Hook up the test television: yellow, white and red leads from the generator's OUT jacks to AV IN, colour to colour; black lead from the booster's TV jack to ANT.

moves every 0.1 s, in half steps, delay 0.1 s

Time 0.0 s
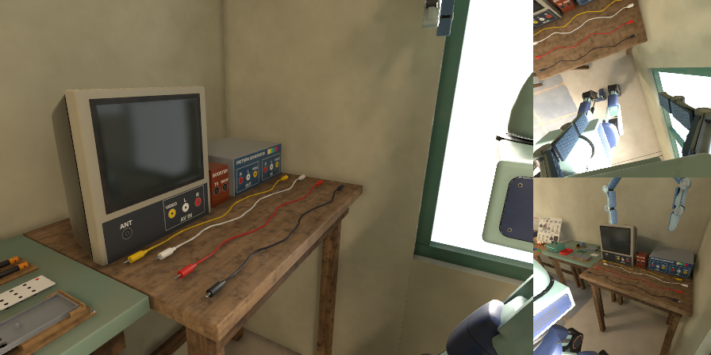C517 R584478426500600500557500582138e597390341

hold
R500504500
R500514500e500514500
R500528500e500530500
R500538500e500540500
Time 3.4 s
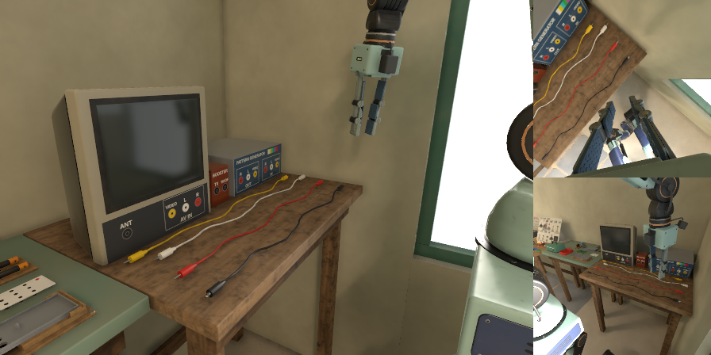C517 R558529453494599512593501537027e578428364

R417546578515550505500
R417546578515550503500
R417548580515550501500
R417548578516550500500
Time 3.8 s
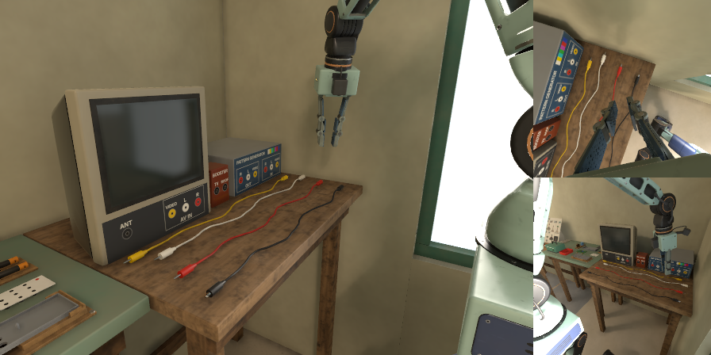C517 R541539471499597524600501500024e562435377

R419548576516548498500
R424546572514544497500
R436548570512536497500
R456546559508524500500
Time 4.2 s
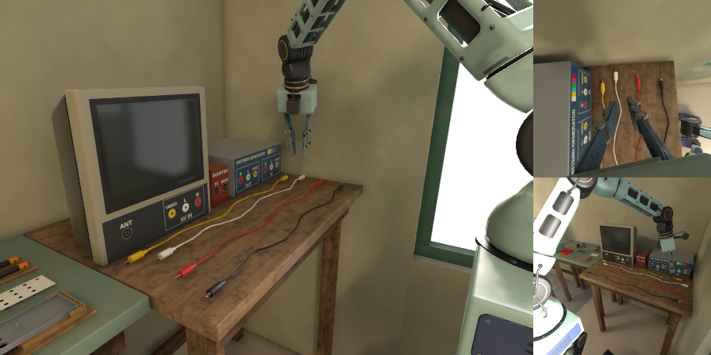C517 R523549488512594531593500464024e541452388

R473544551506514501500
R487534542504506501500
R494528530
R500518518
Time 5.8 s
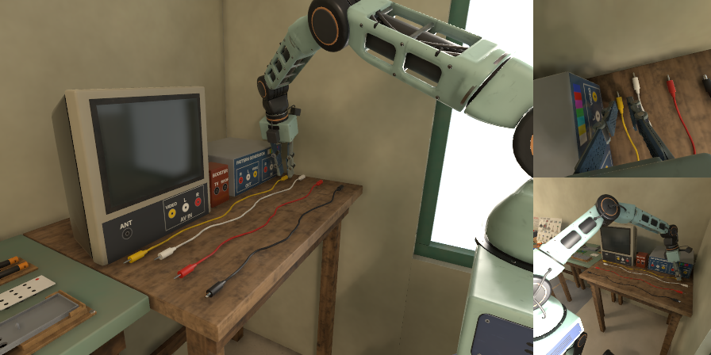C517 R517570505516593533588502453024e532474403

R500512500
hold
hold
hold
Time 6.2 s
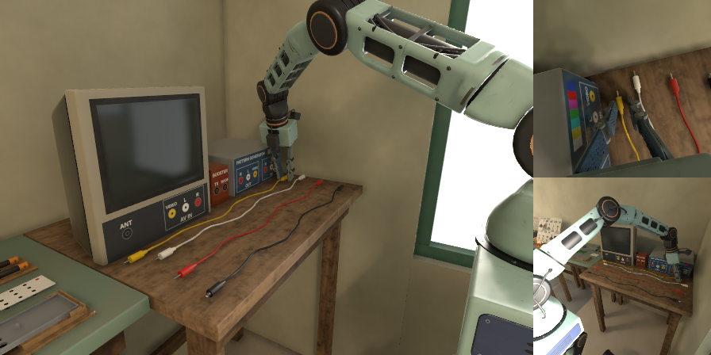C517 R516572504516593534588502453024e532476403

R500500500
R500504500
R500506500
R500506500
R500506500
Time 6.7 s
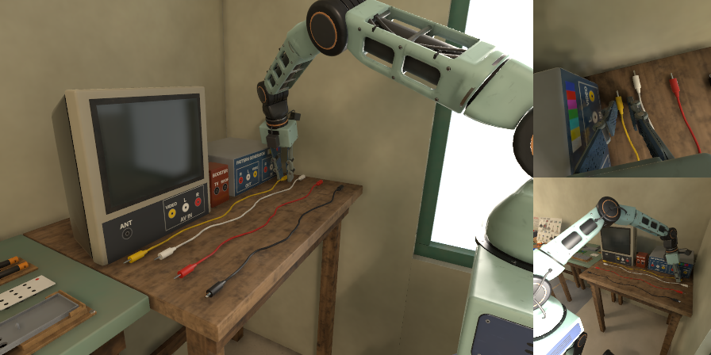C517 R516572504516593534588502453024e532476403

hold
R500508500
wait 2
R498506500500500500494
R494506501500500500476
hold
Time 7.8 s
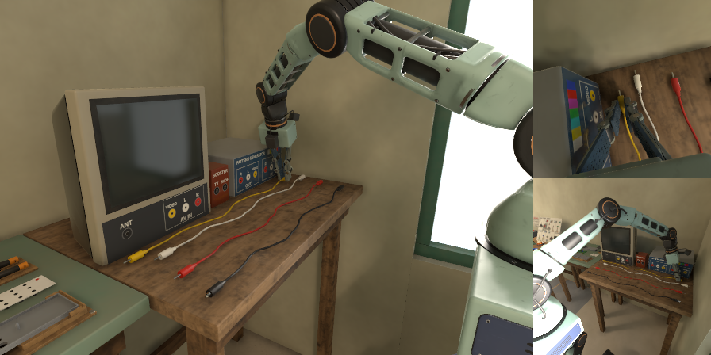C517 R516573505517593534588501453012e531477403

R503488495500494500500
R509464486500486500500
R515442476500476500500
R517426467500464500500
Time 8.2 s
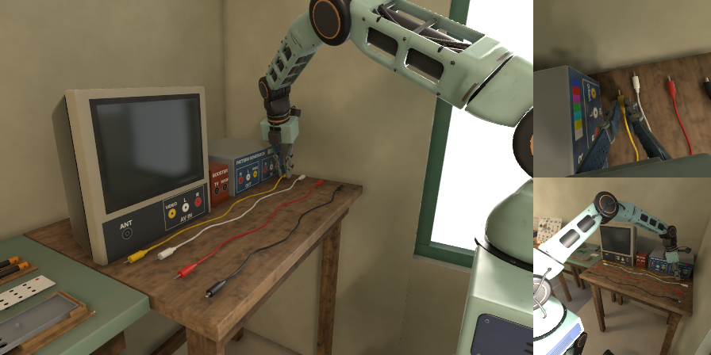C517 R517568502514593535592502460012e533472401

R516422460500454500500
R510432453500444498500
R501450449500434498500
R491472449498424498500
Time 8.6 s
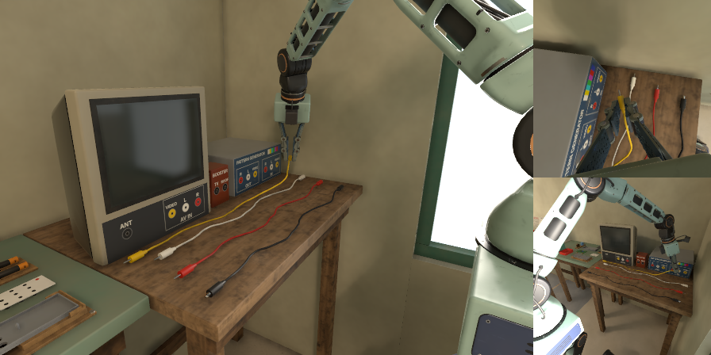C517 R520553493500592538600501497012e544452392

R484488448498420498500
R476510448500418498500
R472526449500420500500
R469542464500428500500
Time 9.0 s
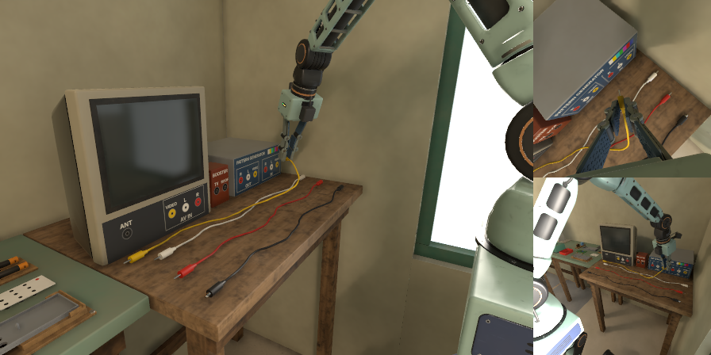C517 R515552481480593532584500554012e560442390

R467550481500438500500
R465548500500458500500
R466540512500474502500
R471524515500486502500
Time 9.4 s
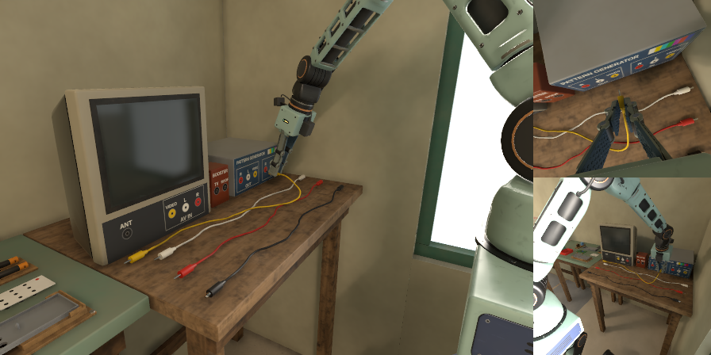C517 R508562478469593521556500583012e566447400

R478512513500494500500
R486504509
hold
R498498502
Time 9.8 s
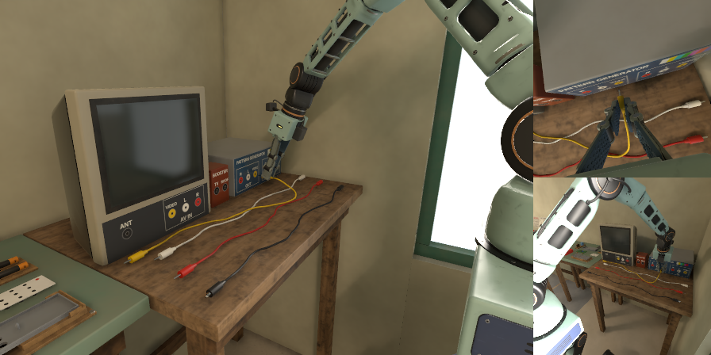C517 R504565481468593519552500585012e564452405

hold
hold
hold
R499500506500498500500
R496500511500496500500
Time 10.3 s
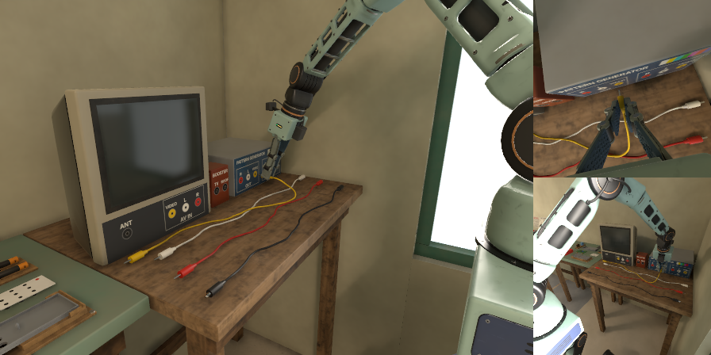C517 R504565481468593519552500585012e564452405

R494500510
R491500506
R491500504
R489500507
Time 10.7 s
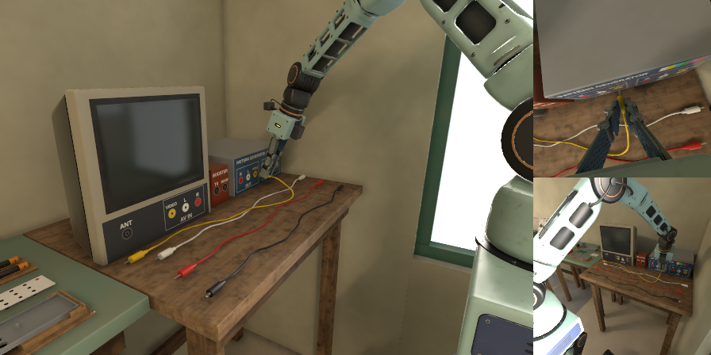C517 R502565483468593519551500586012e564453406

R490500508
R491500506
R495500503
R497500503
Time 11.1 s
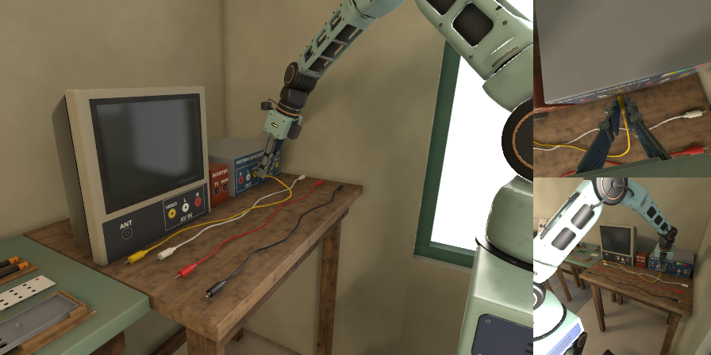C517 R500565484468593519551500586011e562455407

hold
hold
R489498505
R481498508
R479496507
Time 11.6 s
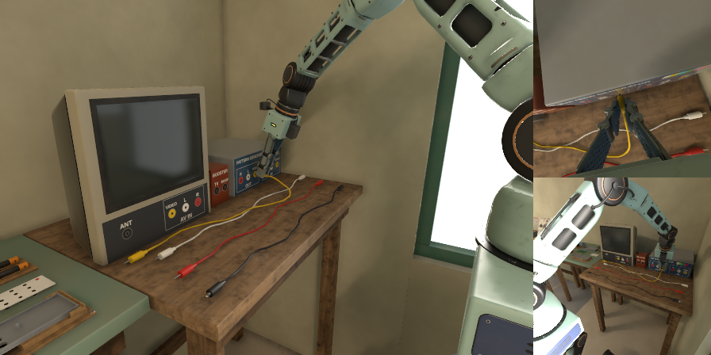C517 R499564485469593518551500586011e562455407

R479496507
hold
hold
R490498502
R497500503
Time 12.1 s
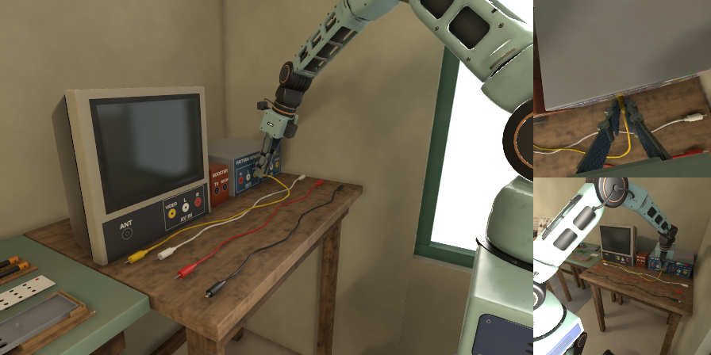C517 R498564485470594518551500586011e560456407

R500500500
R503500497
R505500497
hold
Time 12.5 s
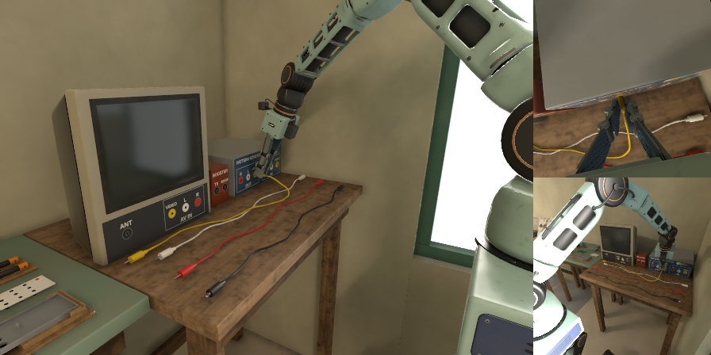C517 R499565485468593519551500586011e561456407

hold
R500500500500500500500
hold
hold
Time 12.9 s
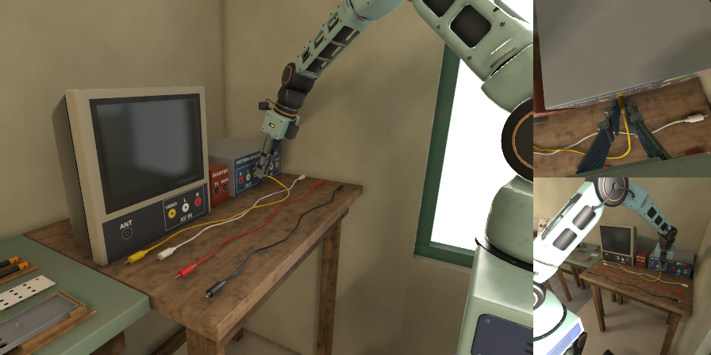C517 R499565485468593519551500586011e562456407

hold
R502500500500500500510
hold
hold
hold
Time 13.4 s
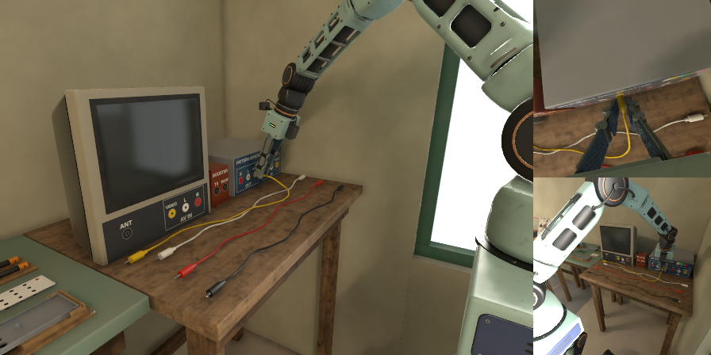C517 R499565485467593519551500586022e562456407

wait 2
R503496497
R509490494
R514480491
R515470486500498500500
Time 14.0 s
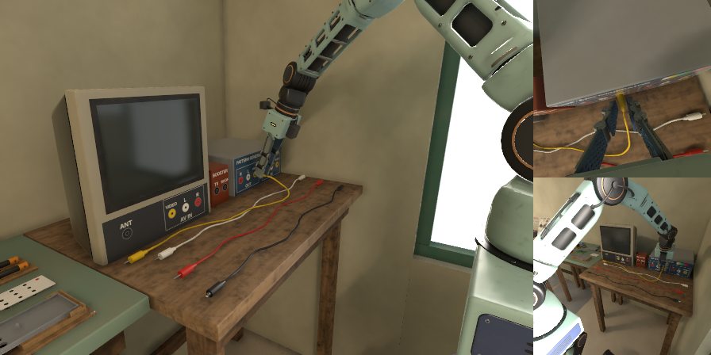C517 R500564485468593519551500586022e562454407

R512462473500492498500
R506462456502484498500
R487472431504474499500
R468484413504464499500
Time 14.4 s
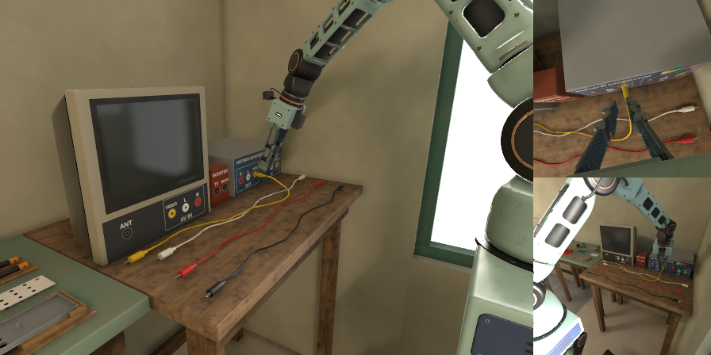C517 R502556478467593518545499589022e566448401

R455494397505454497500
R447498391505450497500
R444500386506448499500
R446500389506450501500
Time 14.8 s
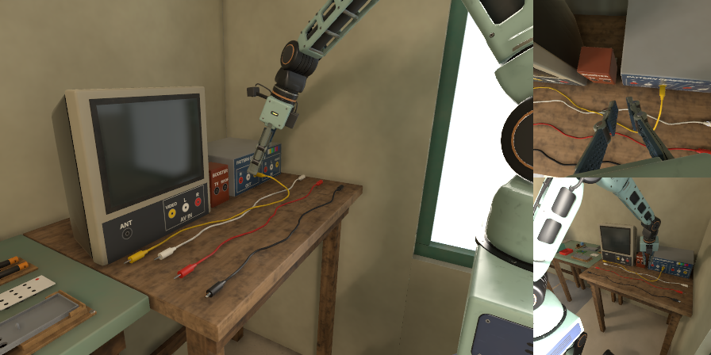C517 R493554457464593511515494599022e568442394

R446500387506450501500
R446500389506450501500
R446500389506448501500
R448500389505450503500
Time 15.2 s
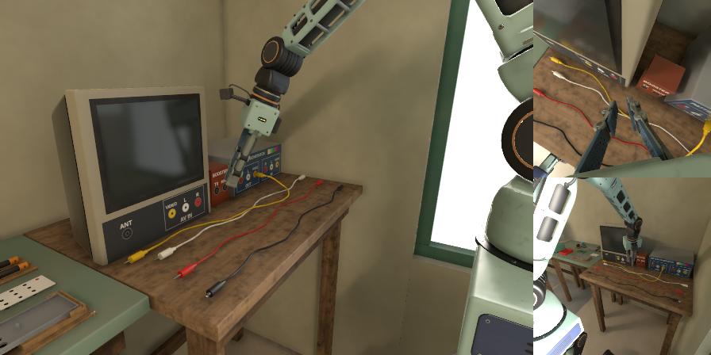C517 R480554432461592501476489596022e566440389

R446500389505450503500
R449500391505450503500
R447500391503450505500
R449502399503452505500
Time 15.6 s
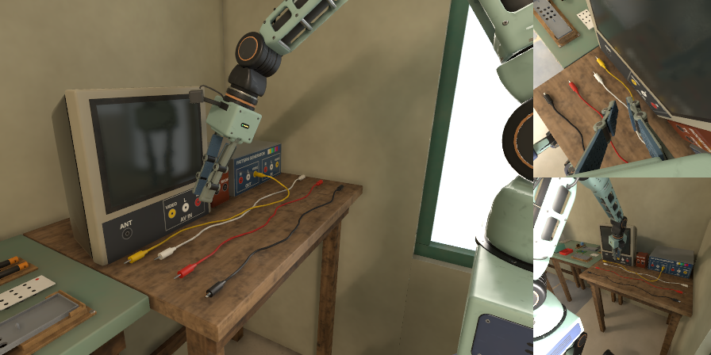C517 R468554408461592490441484579022e563440388

R449508411503460505500
R449514429501470504500
R451522456500480502500
R456528477500490502500
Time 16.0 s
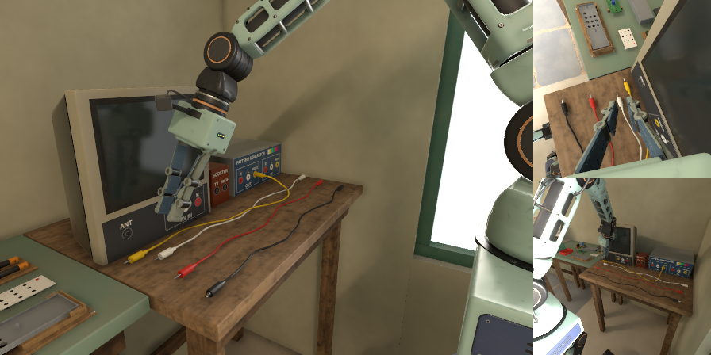C517 R457556388463591481421480557022e555444389

R464528487
R472522494
R481514498
R490508500
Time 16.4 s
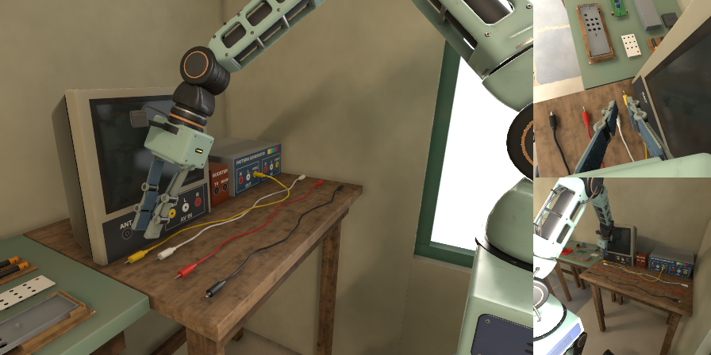C517 R449562385464591479418479554022e547449391

hold
hold
hold
R498506500
R497514503500500498500
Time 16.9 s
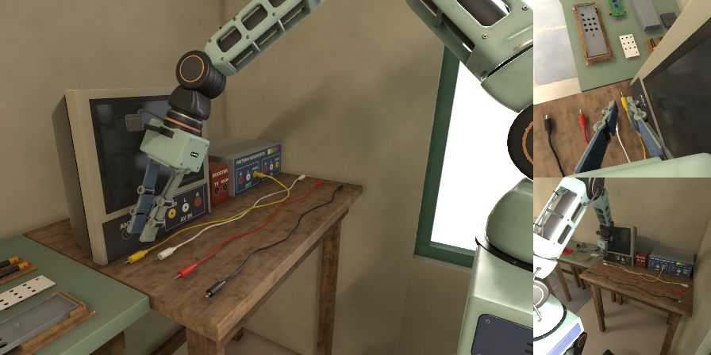C517 R447563385463591479418479554022e546450391

R494526508
R492536510498500498500
R494536508
R495530505
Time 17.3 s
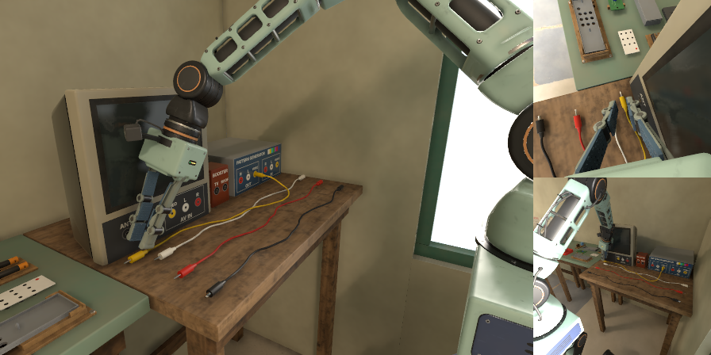C517 R446568386464591479418481554022e543454393

R497520503
R498512502
hold
hold
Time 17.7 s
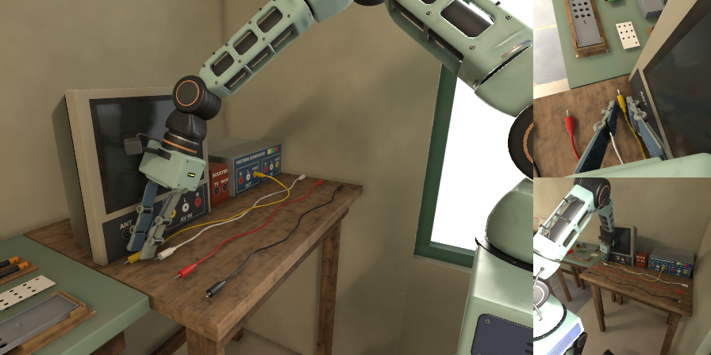C517 R445573387464591478418481554022e541457395

hold
hold
R500502500
R500504500
R500506500
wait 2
R496506499500500500496
R493506497500500500478
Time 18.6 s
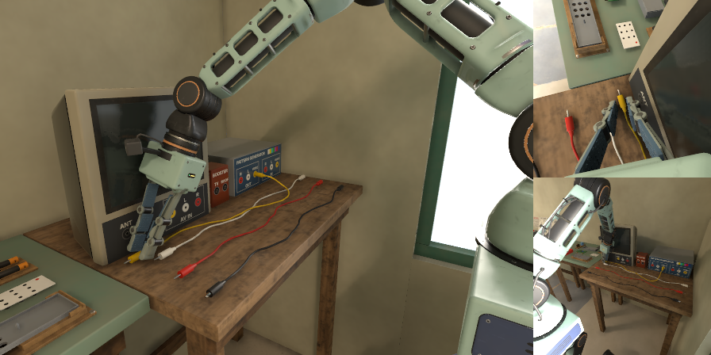C517 R445573387464591478418481554022e541457395

R491506498
hold
hold
R500502500
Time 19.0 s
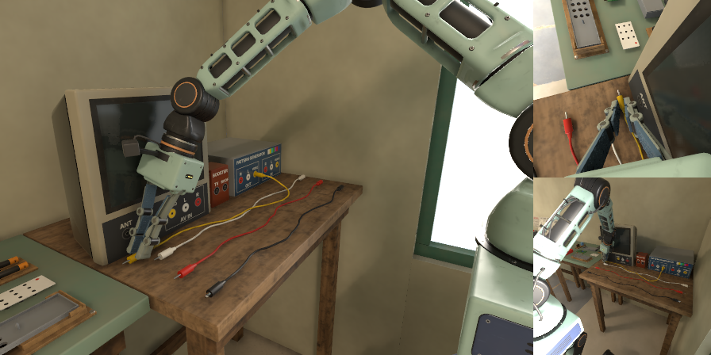C517 R444573387464591478418481554011e540458395

R502498500
R506492499
R514476499
R522462499500502498500
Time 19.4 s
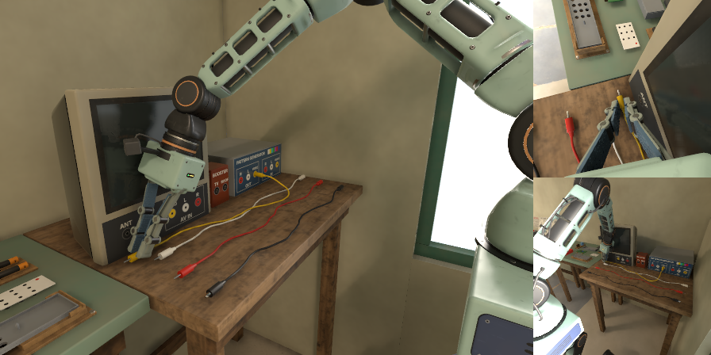C517 R445572387464591478418481554011e541457395

R532454505500512498500
R539456510497526497500
R543464519495544495500
R545476527494558493500
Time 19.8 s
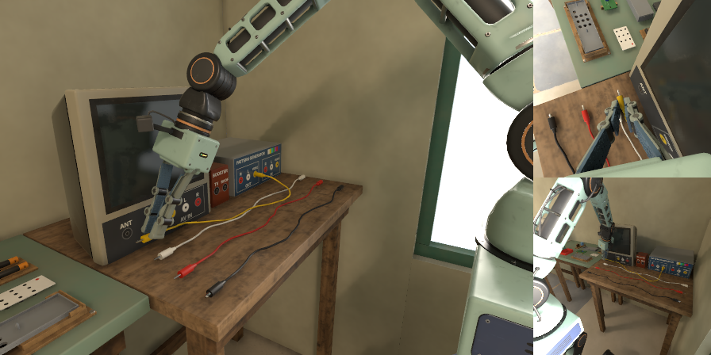C517 R453562388463591483427483566011e548449390

R541488530492568494500
R538492532492576494500
R536492533490578494500
R534492531491578496500
